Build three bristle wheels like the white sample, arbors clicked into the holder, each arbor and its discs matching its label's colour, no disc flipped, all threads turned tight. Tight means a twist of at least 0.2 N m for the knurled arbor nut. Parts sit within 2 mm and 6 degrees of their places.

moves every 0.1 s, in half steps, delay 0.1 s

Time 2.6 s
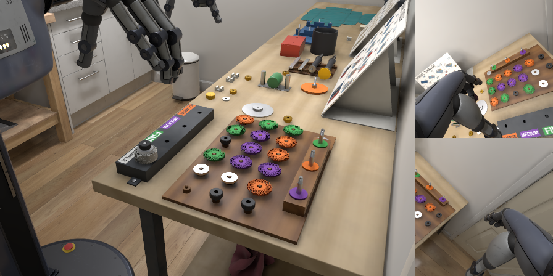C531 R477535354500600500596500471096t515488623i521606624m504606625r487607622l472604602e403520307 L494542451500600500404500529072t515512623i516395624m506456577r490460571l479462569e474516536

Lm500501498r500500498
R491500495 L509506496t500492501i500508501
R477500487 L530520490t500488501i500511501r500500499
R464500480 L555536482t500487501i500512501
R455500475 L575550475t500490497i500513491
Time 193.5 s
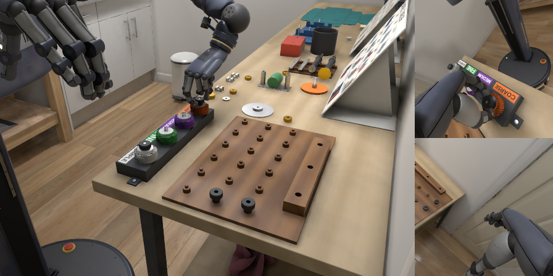C531 R458535344500600500596500471096t515488623i521606624m504606625r487607622l472604602e382523301 L496599470500600501574499567027t515474624i524433625m506432626r490459559l479460554e473528539

L498500501498392499500r500501505l500501504
L498500499500402500500r500500502l500500502e439490556
L498500499500412500500r500500502l501500502
L498500499501420498500
L498500499500428500500
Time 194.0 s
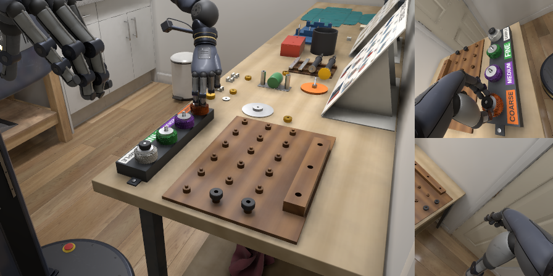C531 R458535344500600500596500471096t515488623i521606624m504606625r487607622l472604602e382523301 L496599470500600501493499600027t515474624i523432625m506432626r490459565l479461559e457526555

L498498499500432500500
L500500500500432500500e484512514
Re500498500 L501500498500432500500e489524509
L500500500500430500500
L502500501501428498500
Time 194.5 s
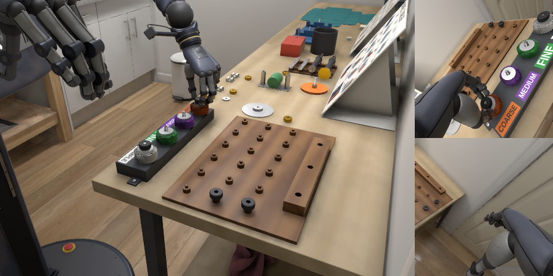C531 R458535344500600500596500471096t515488623i521606624m504606625r487607622l472604602e382523301 L496599470499600501436499577027t515474624i523432625m506432626r490459566l479461560e451529560

L502498499501420498500
L502498499501412498500
L502500499500402500500
L502500499500396500500e581510425
L502500499501392498500
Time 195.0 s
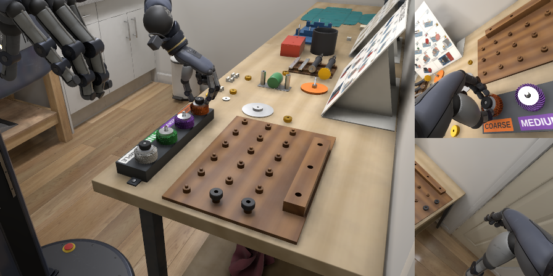C531 R458535344500600500596500471096t515488623i521606624m504606625r487607622l472604602e382523301 L496599470499600499400499507027t515474624i523432625m506432626r490459566l479461560e460532553

L502500501502390499500
L498500499502390501500e566514402
L498500499501390502500e559478406
Re498498499 L500500500501414502500e543466427
L500498500504456501500
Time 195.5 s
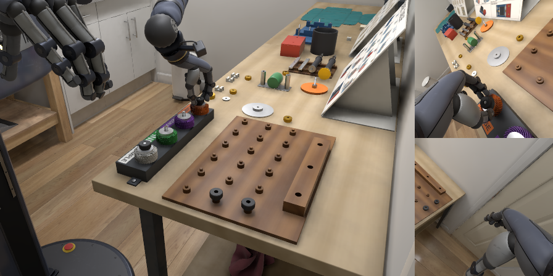C531 R458535344500600500596500471096t515488623i521606624m504606625r487607622l472604602e382523301 L496599470501600499439499421027t515474624i523432625m506432626r490459566l479461560e478534529

hold
hold
hold
hold
hold
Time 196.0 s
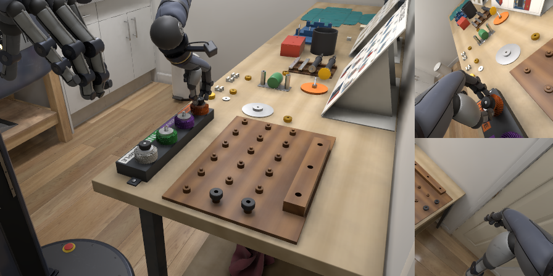C531 R458535344500600500596500471096t515488623i521606624m504606625r487607622l472604602e382523301 L496599470500600500448500415027t515474624i523432625m506432626r490459566l479461560e481531525

L500498500
hold
hold
hold
hold
L500500500500504500500t500496500i500505500m500506500e502486501
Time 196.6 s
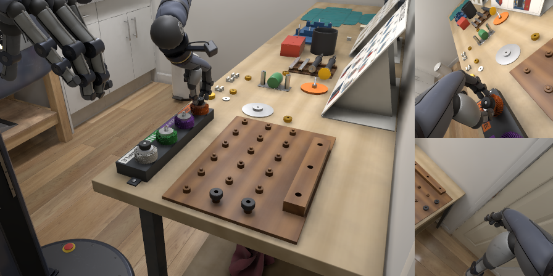C531 R458535344500600500596500471096t515488623i521606624m504606625r487607622l472604602e382523301 L496598470500600500448500415027t515474624i523432625m506432626r490459566l479461560e481531525

L500500500500508500500e501478498
L500500500500514500500t500496500i500505500e499476504
L500500500500526500500t500495499i500502499m500503498
L500500500500558500500t501482494i499508497m500509495r500500498l500500498
L500500500499588502500t502471488i498513495m499514493r500500497
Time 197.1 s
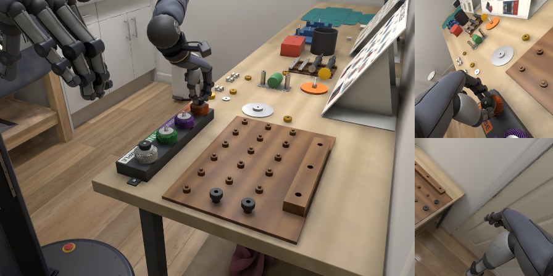C531 R458535344500600500596500471096t515488623i521606624m504606625r487607622l472604602e382523301 L496599470500600500434500425019t516471624i524437625m506436625r490459566l479461560e480527526

L500498500500604500500t503469487i498514495m499516493l501500497
L499498502498608499500i498514495r500500497
L501498502498608499500t502470487i498514495m500516493r500500497l501499497
L502498501500606500500e418494587
L502498501500598500500t500471488i498513496m500514494r500500497l500500498
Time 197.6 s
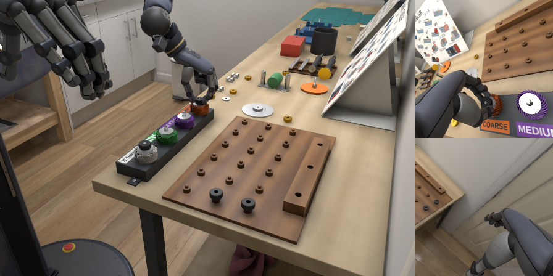C531 R458535344500600500596500471096t515488623i521606624m504606625r487607622l472604602e382523301 L496599470499600500401499511016t517469624i524439625m506437625r490460561l479460555e466526547

L502500501498590499500t500474490i498512496l500500498
L502500501498582501500t499476491i498510497m500512495r500499497l500500498
L502500499498572501500t499479493i498509497m500510496l500499498
L502500499498564499500t499482494i498507498r500499498
L502498501500560500500t499483495i498506498m499508497r500499498l500499499
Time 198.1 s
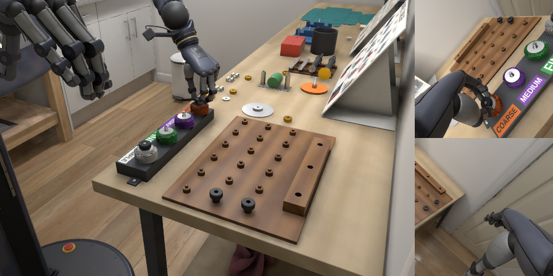C531 R458535344500600500596500471096t515488623i521606624m504606625r487607622l472604602e382522301 L496599470500600500436500577017t516470624i524439625m506437625r490459557l479460552e453525559

L502498501500560500500t499484495l500499499
L502500499500562500500m500508497r500499499l500499499e513510491
L502500499500562500500t498482494i499507498
L502498499500568500500t498480493i499508497m500509496
L502498499499580502500t498479492i499509497m500510496r499499500
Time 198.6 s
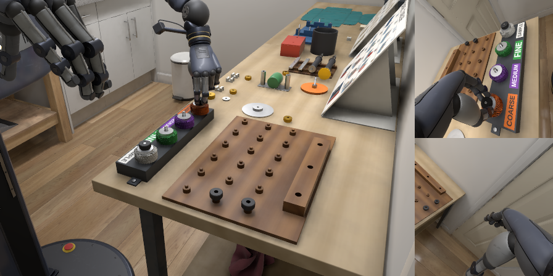C531 R458534344500600500596500471096t515488623i521606624m504606625r487607622l472604602e382523301 L496599470500600500486500599017t517470624i524438625m506437625r490458556l478458551e454526558

L502498499499590502500
L501498496499600502500t498478492i498510497
L501498496500606500500m499511495e566504433
L501498496500608500500t498477492
L501498496502610501500t498478492e565498416
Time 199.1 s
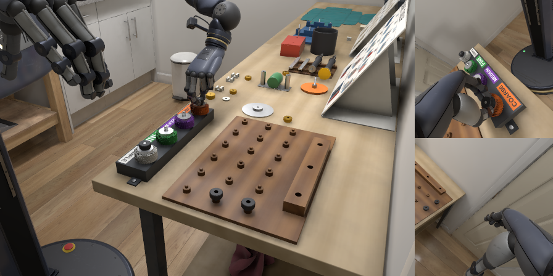C531 R458534345500600500596500471096t515488623i521606624m504606625r487607622l472604602e382523301 L496599470501600500567500574017t517469624i524438625m506437625r490457556l478458551e467527546

L501498496502610501500
L501498496502610501500t497480493i498510497m500510496e550494416
L499498496502608501500
L499496496502608501500e531488432
L499498496502610501500t497481493i498509497
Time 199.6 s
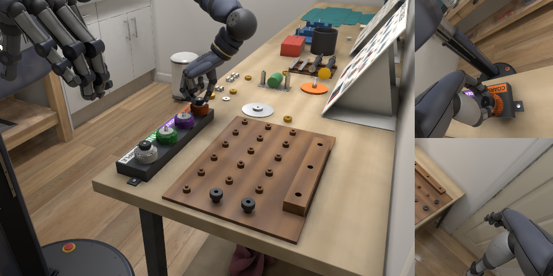C531 R458535344500600500596500471096t515488623i521606624m504606625r487607622l472604602e382523301 L496599470501600499599499485017t517469624i524438625m506437625r490457556l478458551e480527527

L499496496504600501500m500509496
L499496496504562501500t497482494
hold
Lt497481493i498510496m500511495
hold
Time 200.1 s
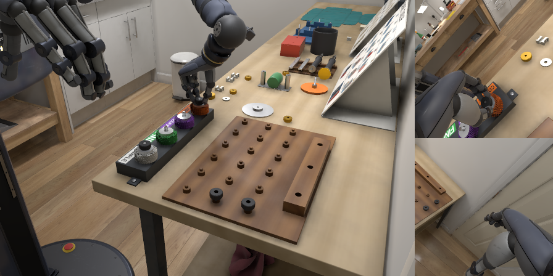C531 R458535344500600500596500471096t515488623i521606624m504606625r487607622l472604602e382523301 L497599470499600500575500434017t516469624i524438625m506437626r490457556l478458551e484525517

Lt499486496i499507498m500508497
L497498497501494498500t500496499i500502500m500502499e500492500
L497498497501480498500t500501500i500499500m500499500
L497498497500444500500t500502500i500498500m500498500
L497500497500410500500t500503500i500497500m500497500e486510537
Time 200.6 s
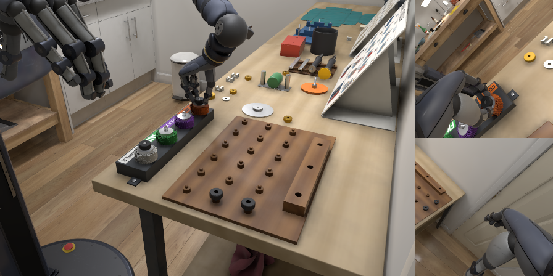C531 R458535344500600500596500471096t515488623i521606624m504606625r487607622l472604602e382523301 L496599470500600499582499442020t516471624i524436625m506435626r490457556l478458551e484525518

L500500500502396501500t500503500
L499498502502394501500i499499500
L499498502499392502500t500501500e464506571
L498500501498392499500
L498500501500394500500i500499500r500502503l500501504
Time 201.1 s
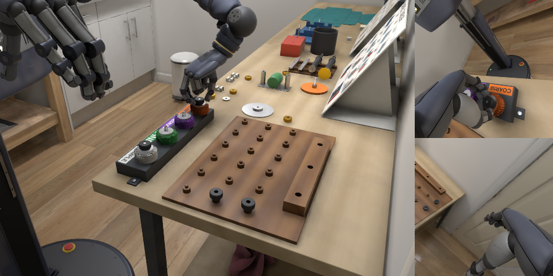C531 R458534344500600500596500471096t515488623i521606624m504606625r487607622l472604602e382523301 L497598469500600500594500535026t515473624i523433626m506432626r490457556l478458551e477527531

L498502501500394500500r501503504l500501503e442498575
L499500502500394500500r500502507l501502505
L499500502498396499500l501501504
L498500499498402499500l501501503
L498500499501410498500r500500502l500500502e449490542
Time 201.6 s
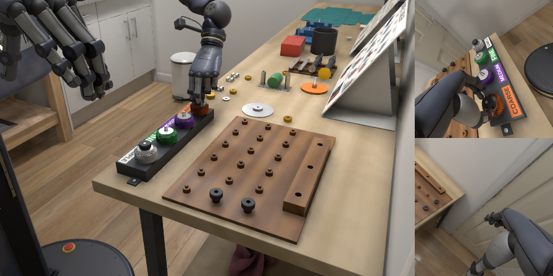C531 R458535344500600500596500471096t515488623i521606624m504606625r487607622l472604602e382523301 L497599470500600500524500597026t515474624i523432626m506432626r490460563l478461557e462527551

L498500499500418500500r500500502l500500502
L499500498500426500500
L499500498500432500500m501500500
Re500498500 L498500499500434500500e482518514
Re500498500 L500500500500432500500e487530509
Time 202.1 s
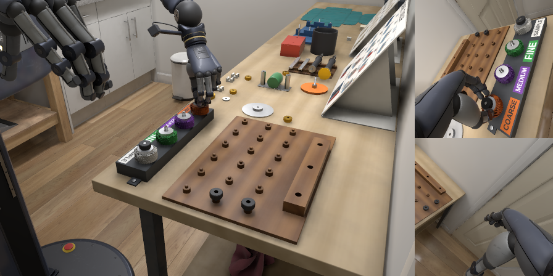C531 R458535344500600500596500471096t515488623i521606624m504606625r487607622l472604602e382523301 L496599470500600500456500590027t515474624i523432626m506432626r490460565l478461559e453526559

Re500498500 L501500502500430500500t500500501e498532501
L502498501500424500500e508532492
L502500499501412498500e529536479
L502500499501400498500r500500501
L502498499501394498500
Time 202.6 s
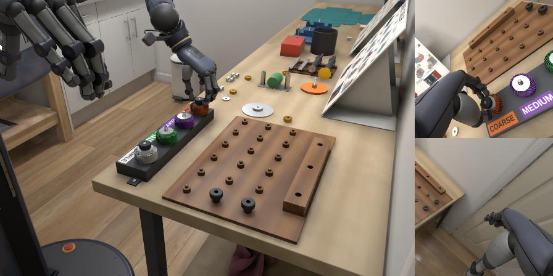C531 R458534344500600500596500471096t515488623i521606624m504606625r487607622l472604602e382523301 L496599470500600500407500538027t515474625i523432626m507432626r490460565l478461559e453534558

L502498499501406498500l501500501
L501500498502444501500
hold
L499500502502498501500
hold
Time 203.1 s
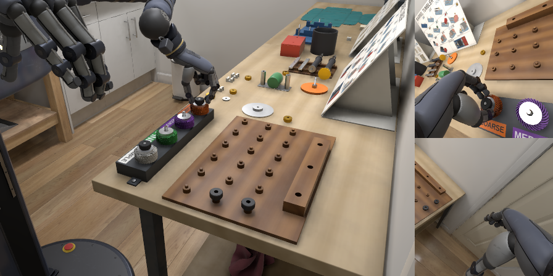C531 R458535344500600500596500471096t515488623i521606624m504606625r487607622l472604602e382523301 L496599469500600500401500485027t515474625i523432626m507432626r490460566l479461560e466540546

hold
L500502500500504500500t500493500i500506500m500506500
L500502500500508500500
L500500500500516500500t500498499i500506499m500506499
L499500502500526500500t500492497i500502499r500500499l500500499
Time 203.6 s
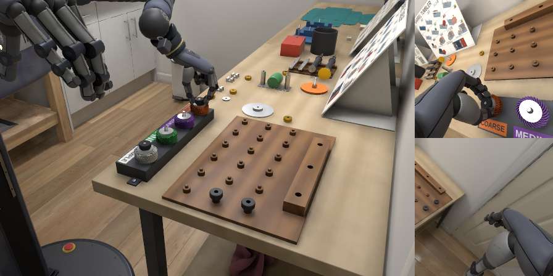C531 R458535344500600500596500471096t515488623i521606624m504606625r487607622l472604602e382523301 L496599470500600500401500489020t515472626i523437626m507436626r490460566l479461560e465540547

L500500500499556502500t501481494i499506498m499507496r500500497l500500497
L500500500499586502500t502472490i499510496m499511494
L500498500498594499500t502470489i498511496m499513494r500500497l501500497
L500498500498588499500i498511496r500500497e454470537
L502498501498582499500t501472489l501499498
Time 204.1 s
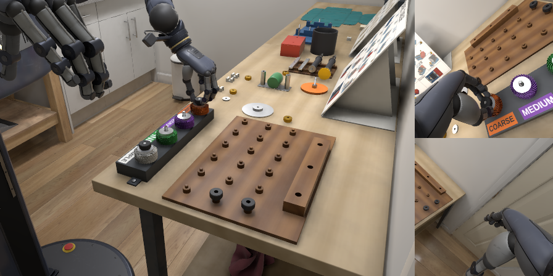C531 R458534345500600500596500471096t515488623i521606624m504606625r487607622l472604602e382523301 L496599470499600501413499550016t516469624i523438625m506437625r490460563l479461556e454536558

L502498499498576499500r500500497l500500498
L502498499498570499500l500500498
L502498499498570499500r500499497l500500498
L502498499500572500500
L503498497498572499500t500472489r500499498l500499498
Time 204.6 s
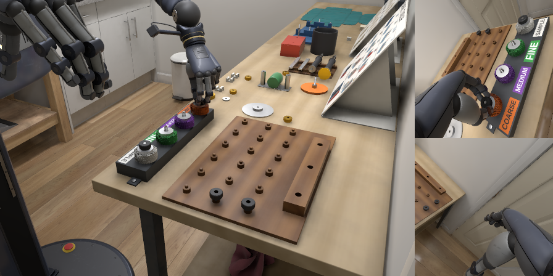C531 R458535344500600500596500471096t515488623i521606624m504606625r487607622l472604602e382523301 L496599470500600501464499593016t517469624i523438625m505437625r490459559l479460553e450533560

L503498497498580501500
L503498497499592502500t499472489r500499498
L503498497500600500500e562506449
L501498496500604500500
L501498496499606502500i498512496r500499499l500499499
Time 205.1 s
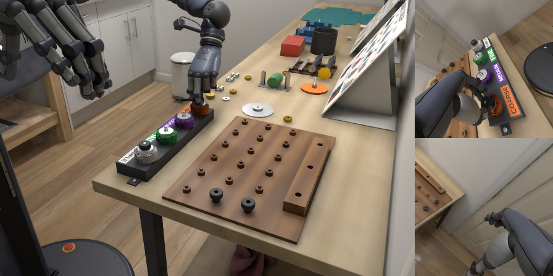C531 R458535345500600500596500471096t515488623i521606624m504606625r487607622l472604602e382523301 L496599470501600500542499591016t517469624i523438625m505437625r490458556l478459551e461534552

L501498496499606502500
L501498496499606502500e562502419
L499496496502606501500t497473489e555490420
L499496496502608501500e548484422
L499498496502608501500
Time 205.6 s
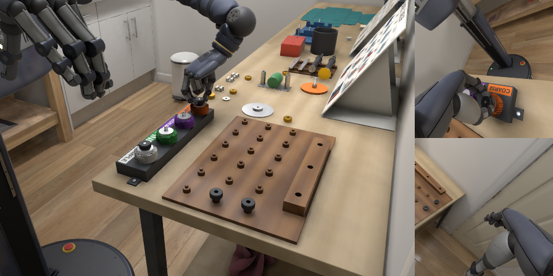C531 R458535344500600500596500471096t515488623i521606624m504606625r487607622l472604602e382523301 L496599470501600500598500517016t519468624i523437625m505437625r490457556l478458551e476535534

L499496498502600501500t494473489i499514495
L499496498502586501500t492474489e521490454
Re500500500 L499496498502570501500e517472461
L499496498502556501500t488475489
L499496498502538501500e509480482
